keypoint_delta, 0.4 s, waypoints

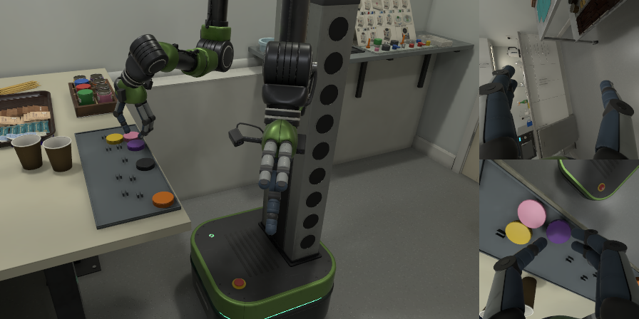R -282 496 1023, 0 100 1, 92 0 -40, 37, tips 0 -27 146, 12 26 146, -12 26 146. L 58 354 486, -14 46 -88, 7 89 45, 126, tips 0 75 145, 12 -74 147, -12 -74 147. Base. Camera 1306, 1 50 87, 100 -3 0

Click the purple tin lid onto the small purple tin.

R499528500495499502504499498t500500500i500501500m500500500 L500500500 B500500500
